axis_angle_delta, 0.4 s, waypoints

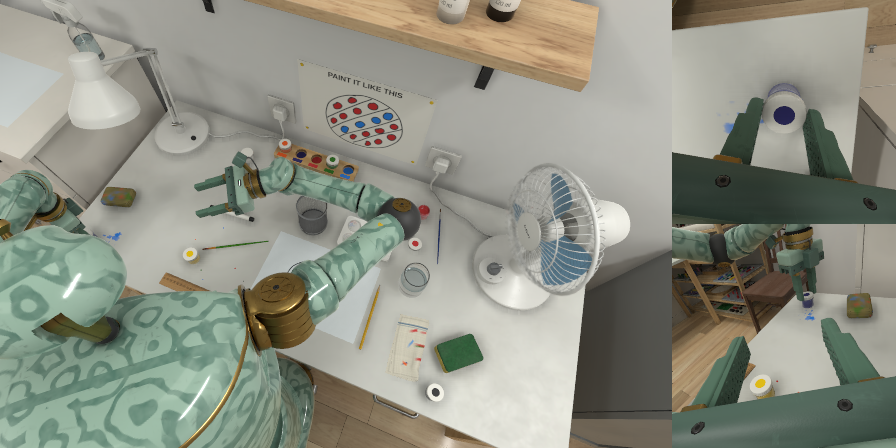R 475 -115 923, 10 98 -18, 99 -10 1, 64. L 559 226 791, 0 0 -100, 86 51 0, 37. Base. Camera -62 -271 1700, 43 -15 -89, -31 -95 1

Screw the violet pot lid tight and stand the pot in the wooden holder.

right position: 0.0 0.0 0.0
left position: -0.2 0.0 2.3; rotation: 0.52 0.55 0.65 0.8; gripper: 2.7
